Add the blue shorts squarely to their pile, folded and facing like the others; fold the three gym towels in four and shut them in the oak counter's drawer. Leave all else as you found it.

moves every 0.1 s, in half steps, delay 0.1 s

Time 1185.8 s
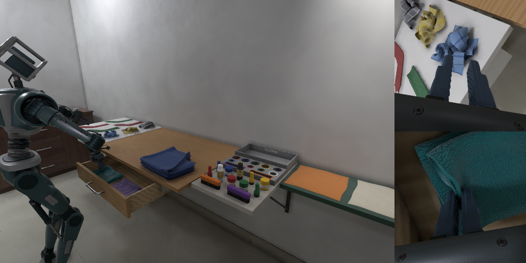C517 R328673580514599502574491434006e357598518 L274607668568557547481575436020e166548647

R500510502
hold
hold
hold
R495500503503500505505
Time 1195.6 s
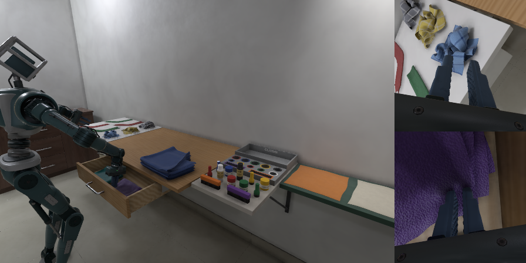C517 R367678531483597480436474427008e364580484 L274607668568557547481575436020e167548647

R500498500
hold
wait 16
R505502507503500496500
R508500511507500493505
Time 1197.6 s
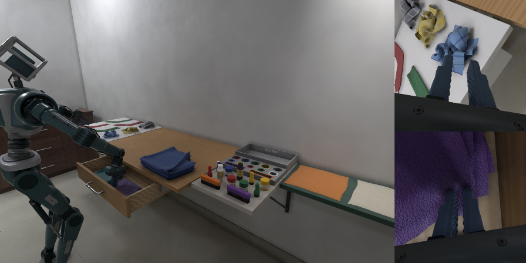C517 R367677531483597480436474427008e364580484 L274607668568557547481575436020e166548647

R510500514507500493500
R510502512507500495500
R510502512507500493497
R511500510507502493504
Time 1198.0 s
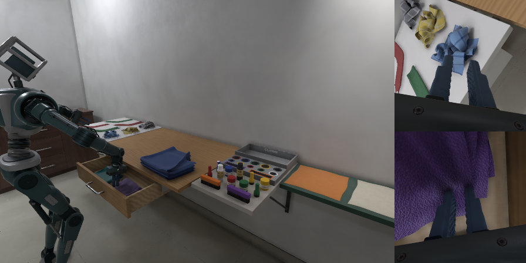C517 R369677534487598485435480426013e364580483 L274607668568557547481575436020e166548647

R509500507507502495500
R507502507507500495511
R505502507507500495500
R505500507507500495505
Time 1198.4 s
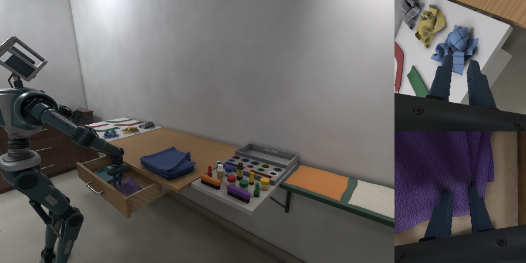C517 R371677536491599489434486426021e364579482 L274607668568557547481575436020e166548647

R505500507507500495500
R505502505507500493505
R503502505507500495500
R503502505505500495500
